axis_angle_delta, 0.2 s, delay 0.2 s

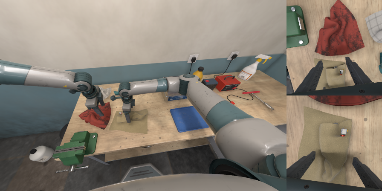R 524 36 944, 0 0 -100, 98 -18 0, 114. L 524 211 1041, 9 0 -100, 100 0 9, 69. Base. Head -8 48. Camera 135 -9 1578, 66 -9 -75, -14 -99 0

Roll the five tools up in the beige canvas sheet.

right position: 0.0 0.0 -0.8
left position: 0.0 0.0 0.0
base: 0.0 0.0 0.0
